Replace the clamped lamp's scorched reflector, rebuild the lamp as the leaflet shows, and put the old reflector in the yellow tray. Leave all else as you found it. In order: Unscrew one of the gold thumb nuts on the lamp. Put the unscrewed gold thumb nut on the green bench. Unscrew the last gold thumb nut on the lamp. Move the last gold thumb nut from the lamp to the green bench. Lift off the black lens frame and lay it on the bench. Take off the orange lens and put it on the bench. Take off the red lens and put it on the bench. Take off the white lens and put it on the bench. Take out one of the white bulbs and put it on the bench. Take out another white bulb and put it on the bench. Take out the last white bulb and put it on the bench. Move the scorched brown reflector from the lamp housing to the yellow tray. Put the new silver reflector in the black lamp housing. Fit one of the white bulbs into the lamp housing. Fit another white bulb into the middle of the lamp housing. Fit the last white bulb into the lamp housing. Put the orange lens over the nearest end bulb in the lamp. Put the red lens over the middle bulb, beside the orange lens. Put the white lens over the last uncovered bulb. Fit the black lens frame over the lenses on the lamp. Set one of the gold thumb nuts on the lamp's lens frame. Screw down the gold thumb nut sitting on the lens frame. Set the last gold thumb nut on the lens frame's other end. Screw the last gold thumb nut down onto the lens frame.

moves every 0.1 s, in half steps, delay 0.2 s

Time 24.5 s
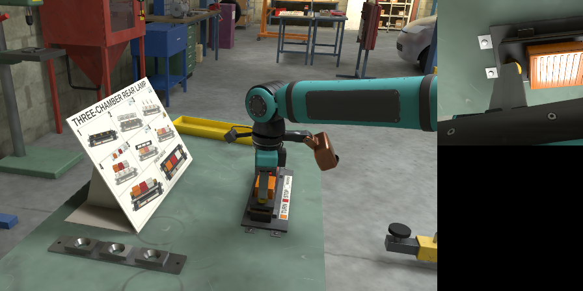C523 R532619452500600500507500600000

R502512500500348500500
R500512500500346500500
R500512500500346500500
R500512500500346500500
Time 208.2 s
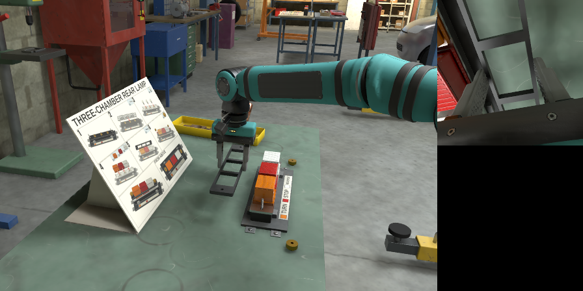C523 R517617490500600500402500522057

R616494473
R592522479
R561532487
R533526493
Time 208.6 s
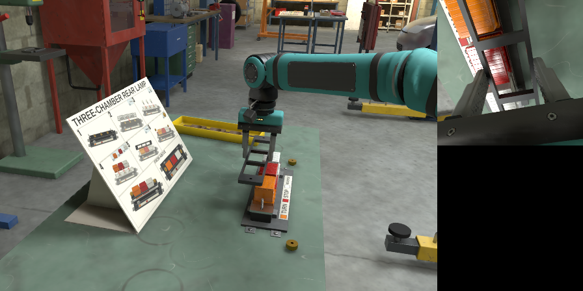C523 R534611486500600500402500522057

hold
hold
hold
hold
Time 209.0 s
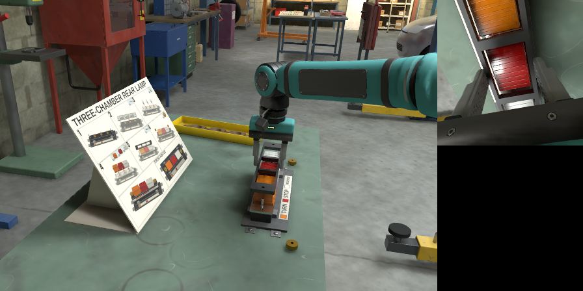C523 R539615485500600500402500521057

R502500498
R502504498
R502508498
R502508498
hold
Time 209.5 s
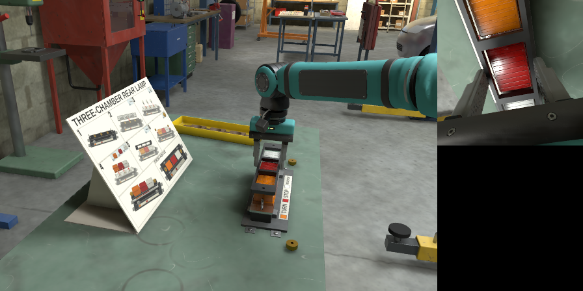C523 R539616485500600500402500522057

R502504498
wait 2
R502498498
R502492498
hold
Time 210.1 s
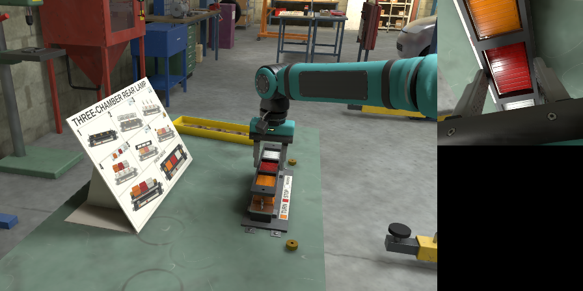C523 R539616485500600501402500522057

hold
hold
hold
hold
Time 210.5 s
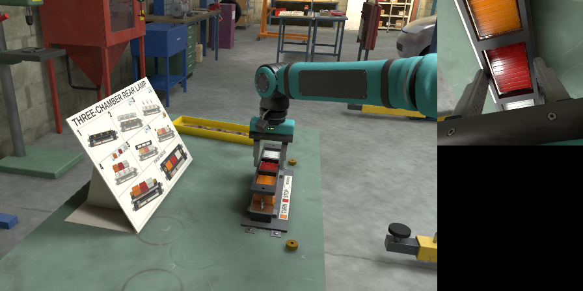C523 R539616485500600500402500522057

R502502498
R502506498
R502508498
hold
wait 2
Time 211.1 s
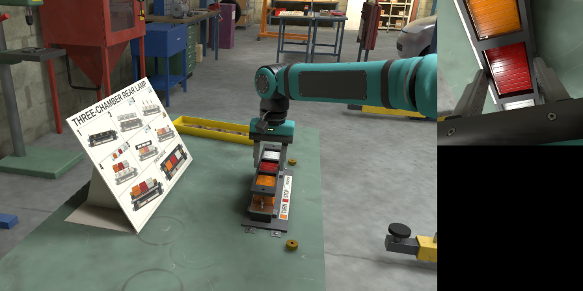C523 R539616485500600500402500522057

hold
R502508498
R502518498
R502532498
R502538500
